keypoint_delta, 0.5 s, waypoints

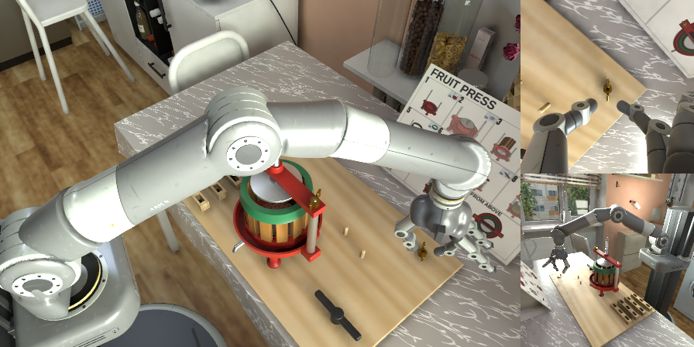R 332 827 476, 5 100 -2, 95 -5 -30, 33, tips 0 -29 176, 30 122 159, 0 27 178, -30 124 157. Camera 899, -4 76 65, 100 5 0

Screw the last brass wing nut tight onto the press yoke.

R501507498507500502499499505t500500500i500503497m500500500r500500500
